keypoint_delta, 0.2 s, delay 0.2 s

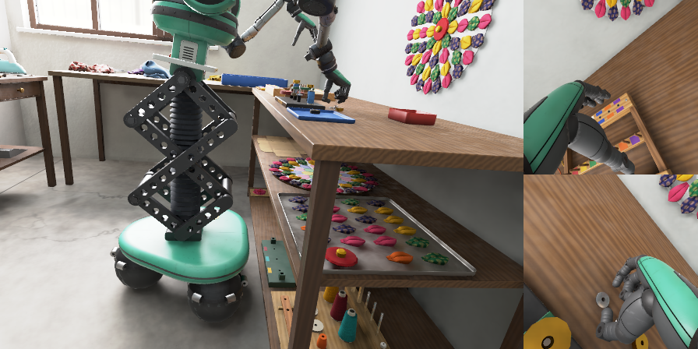R 291 101 1238, 0 100 0, 91 0 41, 21, tips 17 22 106, 17 72 107, 6 44 74, -10 40 66, -22 39 60. L 198 -135 1588, 0 100 0, -100 0 -10, 96, tips 15 12 123, 21 -106 124, 4 -106 125, -13 -107 122, -28 -104 102. Base. Camera 916, 3 31 95, 100 -9 0

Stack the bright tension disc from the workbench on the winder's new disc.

R499518501505499501496499497t499500500m500500499l500500500 L500500500 B500500500
